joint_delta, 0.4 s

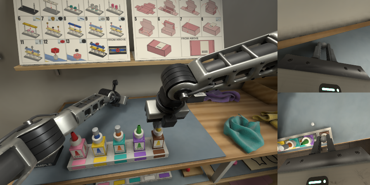R joints 125 36 -120 126 -92 66 87, 396 -119 149, 33 1 -94, 1 -100 0, 18. L joints 70 0 -71 30 -115 31 -1, 725 2 27, 67 -38 -64, -50 -87 0, 18. Torso joints 417. Base. Camera 127 -11 452, 84 -11 -53, -13 -99 0

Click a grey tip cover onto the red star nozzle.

R512505515492536516477492 L490591470675418537640492 B500500500
